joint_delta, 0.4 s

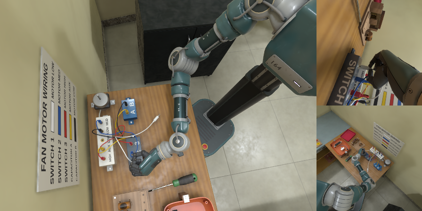R joints 24 20 -55 86 -40 -62 16, 606 -105 68, 54 -70 -47, 81 58 6, 0, tips 13 38 104, 19 56 108, 7 44 70, -10 41 62, -22 40 56. Torso joints 823. Base. Camera 578 -34 865, -25 -22 -94, -77 64 6

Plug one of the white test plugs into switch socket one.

R494501496485493508512500t505501501i501496499m500500499r500500499l500500499 B500500500
